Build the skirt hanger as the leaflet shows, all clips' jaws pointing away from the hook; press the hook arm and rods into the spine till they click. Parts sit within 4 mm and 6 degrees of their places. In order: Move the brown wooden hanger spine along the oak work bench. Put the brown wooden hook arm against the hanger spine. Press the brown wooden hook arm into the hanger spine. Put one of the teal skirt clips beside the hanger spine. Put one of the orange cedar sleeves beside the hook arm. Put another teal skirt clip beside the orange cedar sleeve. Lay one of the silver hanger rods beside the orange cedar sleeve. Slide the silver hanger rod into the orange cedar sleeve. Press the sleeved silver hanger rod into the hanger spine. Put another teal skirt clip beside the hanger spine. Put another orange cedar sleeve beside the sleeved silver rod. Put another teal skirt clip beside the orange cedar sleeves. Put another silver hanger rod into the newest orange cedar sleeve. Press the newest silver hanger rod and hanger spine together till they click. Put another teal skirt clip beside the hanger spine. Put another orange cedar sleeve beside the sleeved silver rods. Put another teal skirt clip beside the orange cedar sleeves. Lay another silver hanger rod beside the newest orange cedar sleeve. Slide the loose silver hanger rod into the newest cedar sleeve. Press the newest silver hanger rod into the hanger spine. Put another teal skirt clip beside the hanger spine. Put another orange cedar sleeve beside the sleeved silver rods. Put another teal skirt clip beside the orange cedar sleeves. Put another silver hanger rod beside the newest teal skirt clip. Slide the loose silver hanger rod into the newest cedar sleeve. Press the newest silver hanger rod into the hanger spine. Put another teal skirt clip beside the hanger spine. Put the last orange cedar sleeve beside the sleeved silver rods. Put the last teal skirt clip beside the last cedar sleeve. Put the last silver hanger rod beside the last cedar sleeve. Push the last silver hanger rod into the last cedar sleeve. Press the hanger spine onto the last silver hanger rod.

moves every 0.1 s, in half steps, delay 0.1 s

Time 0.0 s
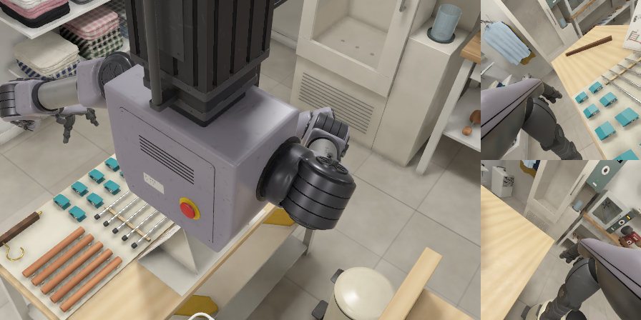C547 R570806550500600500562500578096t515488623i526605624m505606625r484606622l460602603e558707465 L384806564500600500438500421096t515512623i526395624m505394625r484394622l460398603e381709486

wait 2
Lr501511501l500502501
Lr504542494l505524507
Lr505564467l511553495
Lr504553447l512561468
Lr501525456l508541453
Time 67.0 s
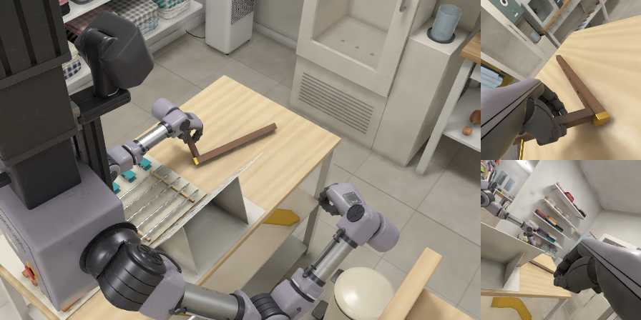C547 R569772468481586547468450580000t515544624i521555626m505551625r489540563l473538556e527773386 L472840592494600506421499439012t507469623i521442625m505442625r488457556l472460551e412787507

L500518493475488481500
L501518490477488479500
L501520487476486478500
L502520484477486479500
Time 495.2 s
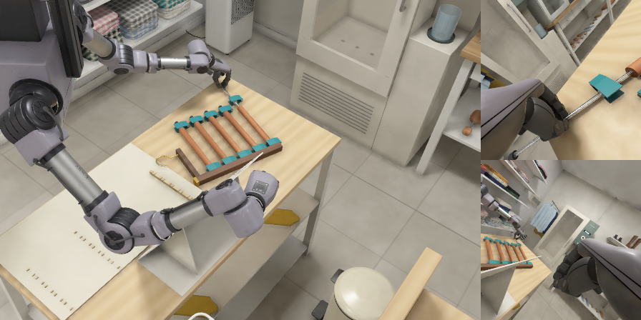C547 R525772478516587548528450582000t515541624i521551625m505549625r488541560l473539555e440773443 L497853690500600501414501450003t515463624i521445625m505445625r488457555l472460551e406787639

hold
hold
L510500480
L522500460
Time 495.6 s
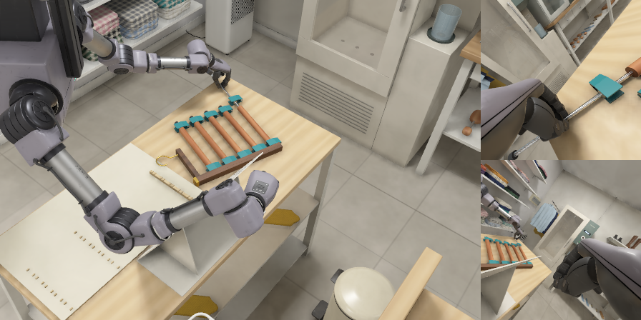C547 R525772479516587548528450582000t515541624i521551625m505549625r488541560l473539555e440773443 L498853688500600501414501450003t515463624i521445625m505445625r488457555l472460551e407788638

L528502454
L527500456
L524500459
L521502462498498499500
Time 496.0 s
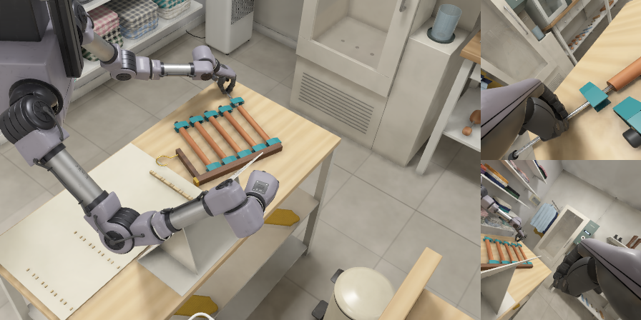C547 R525772478516587548528450582000t515541624i521551625m505549625r488541560l473539555e440773443 L503853680500600501414501450003t515463624i521445625m505445625r488457555l472460551e409790633

L521502462
L523500465
L521500464
L518500468498498499500
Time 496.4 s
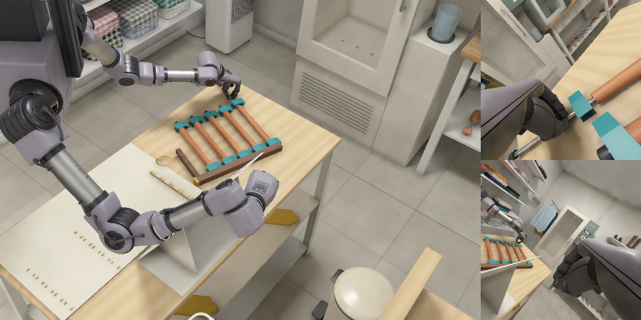C547 R525772478516587548528450582000t515541624i521551625m505549625r488541560l473539555e440773443 L508853671500600500414500449003t515463624i521445625m505445625r488457555l472460551e413791628

L512500481
hold
hold
hold
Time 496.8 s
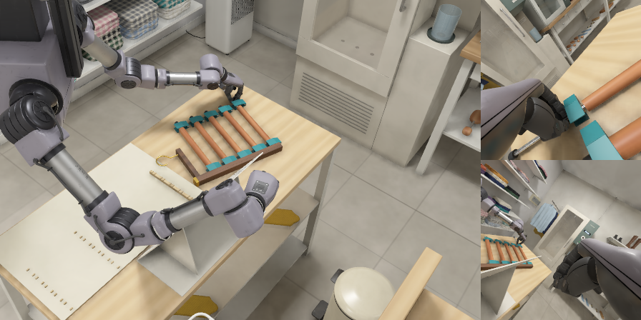C547 R525772478516587548528450582000t515541624i521551625m505549625r488541560l473539555e440773443 L510853668500600500415500448003t515463624i521445625m505445625r488457555l472460551e415792625

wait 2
L500500500500498500500
hold
L500500500500498500500
hold
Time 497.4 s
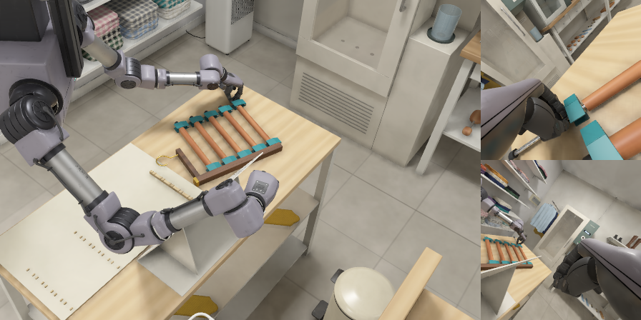C547 R525772478516587548528450582000t515541624i521551625m505549625r488541560l473539555e440773443 L510853668500600500415500447003t515463624i521445625m505445625r488457555l472460551e415792625

hold
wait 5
L498500499
L497498497
hold
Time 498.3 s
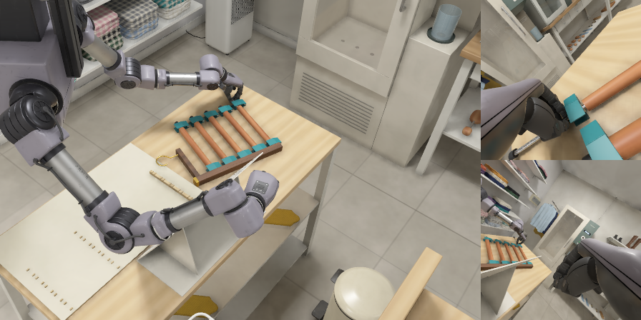C547 R525772478516587548528450582000t515541624i521551625m505549625r488541560l473539555e440773443 L510853668500600500415500447003t515463624i521445625m505445626r488457555l472460551e415792624

L498498499t504483494m500507497
L498500499
hold
hold
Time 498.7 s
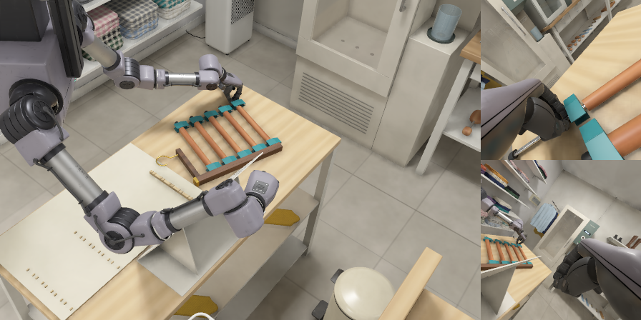C547 R525772478516587548528450582000t515541624i521551625m505549625r488541560l473539555e440773443 L509853668500600500415500447003t516463624i521446625m505445626r488457555l472460551e414792625

hold
hold
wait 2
Lt501491497i500506498m500503499
Lt499500500i500501500m500501500
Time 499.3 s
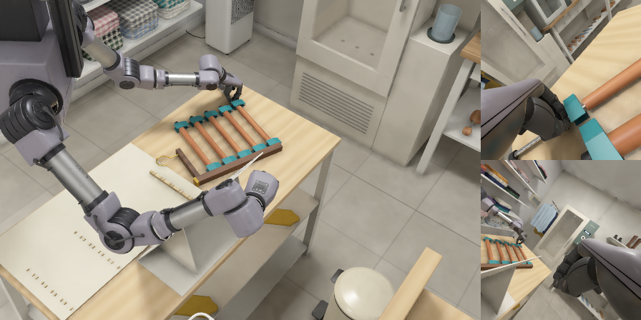C547 R525772478516587548528450582000t515541624i521551625m505549625r488541560l473539555e440773443 L509853667500600500415500447003t516463624i521446625m505445626r488457555l472460551e414792625

Lt500501500i500499500m500499500
hold
Lt501500500i500499500m500499500
Lt500501500i500499500m500499500
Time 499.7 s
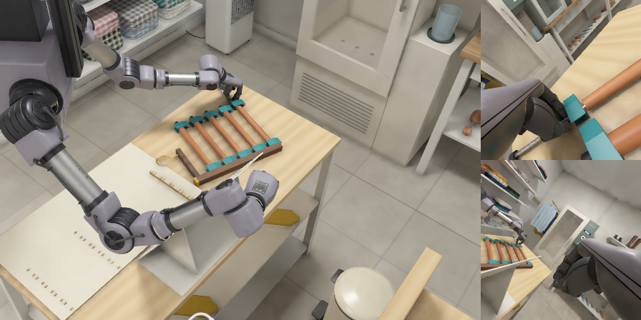C547 R525772478516587548528450582000t515541624i521551625m505549625r488541560l473539555e440773443 L509853667500600500415500447006t515465624i521444626m505444626r488457555l472460551e414792625

Lt500505500i501494500m500495500
Lt500506500i501493500m500493500r500502504l500501504
Lt500504500m500494499r500503506l500501505
Lt500501500r500501506l500501506
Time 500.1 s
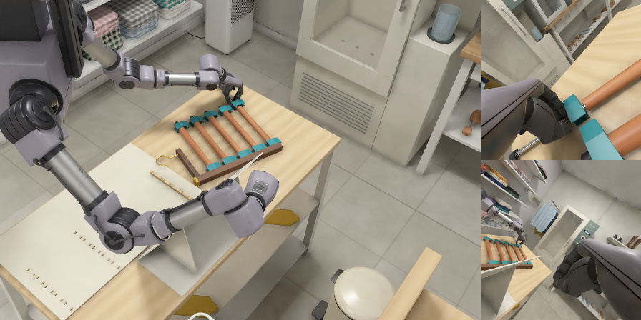C547 R525772478516587548528450582000t515541624i521551625m505549625r488541560l473539555e440773443 L509853667500600500415500447017t515470624i522438626m505438626r488458557l472461552e414792625

Lt500499500r500501506l500501505
Lr500501505l500501504
L500484500
L500456500
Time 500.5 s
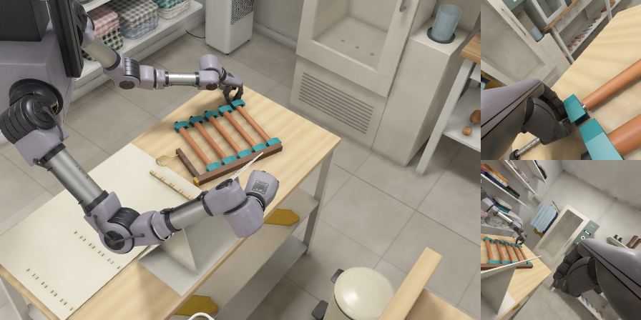C547 R525772478516587548528450582000t515541624i521551625m505549625r488541560l473539555e440773443 L509853667500600500415500447018t515470624i522437626m505437625r489460565l473462559e414792625

L504432499
L512418495500504500500
L529410485500514500500
L548414476499524502500
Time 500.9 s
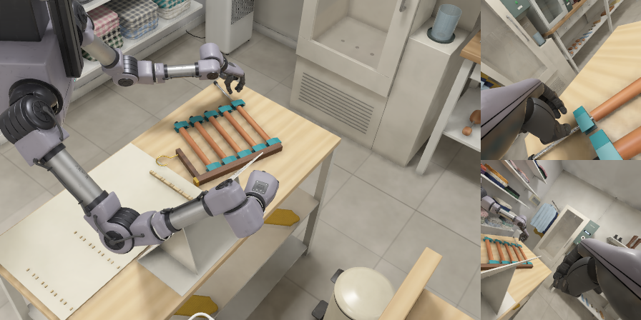C547 R525772478516587548528450582000t515541624i521551625m505549625r488541560l473539555e440773443 L511837667501600500414501449018t515470624i522437626m505437625r489460566l473462559e412792628

L561420470499528502500
L566420467500530500500
L549440475500522500500
L522472488500510500500
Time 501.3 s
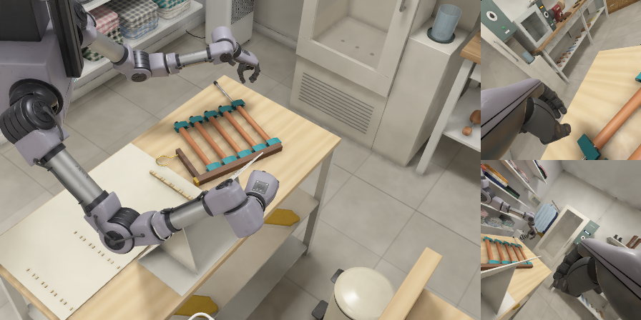C547 R525772478516587547528450582000t515541624i521551625m505549625r488541560l473539555e440773443 L524820660501600500405501468018t515470624i522436626m505437625r489460566l473462559e423786627

hold
hold
hold
B501499503
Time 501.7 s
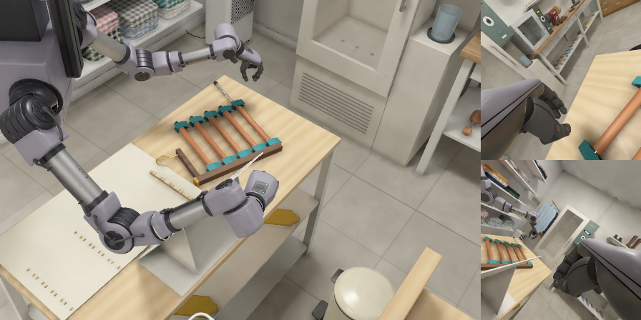C547 R525772478516587548528450582000t515541624i521551625m505549625r488541560l473539555e440773443 L526818659500600500405500470018t515470624i522436626m505437625r489460566l473462559e426784627

B503495513
B506491527
B510487542
B514484554
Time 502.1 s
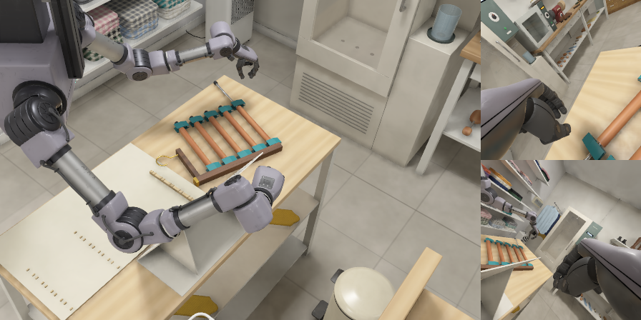C547 R530772484513587548523450584000t515541624i521551625m505549625r488541560l473539555e445773444 L520818665500600500406500465018t515470624i522436626m505437625r489460566l473462559e424784627

B516481562
B517479568
L500500500 B518478571
B518478572
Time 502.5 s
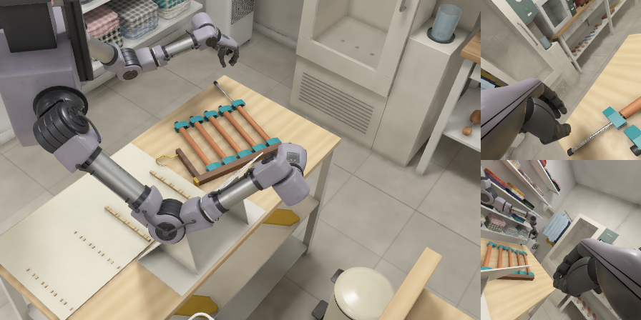C547 R545772508503587550506450586000t515541624i521551625m505549625r488541560l473539555e468773451 L500818683500600500415501447018t515470624i522437626m505437625r489460566l473462559e414784627

B517479568
B515481561
B513484554
B511487543
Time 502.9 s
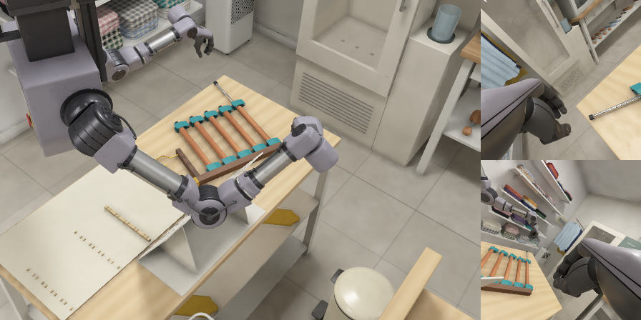C547 R556772538492587549487450586000t515541624i521551625m505549625r488541560l473539555e496773468 L473818699501600500429501430018t515470624i522437626m505437625r489460566l473462559e400784624

B507491528
B503496514
hold
hold
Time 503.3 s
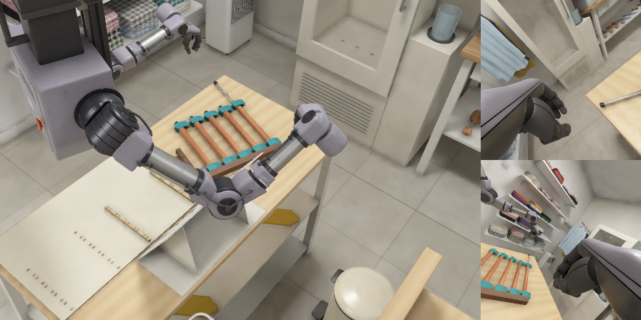C547 R557772545489587549482450585000t515541624i521551625m505549625r488541560l473539555e502773472 L466818702500600500433501426018t515470624i522437626m505437625r489460566l473462559e397784623

hold
hold
hold
R507500502
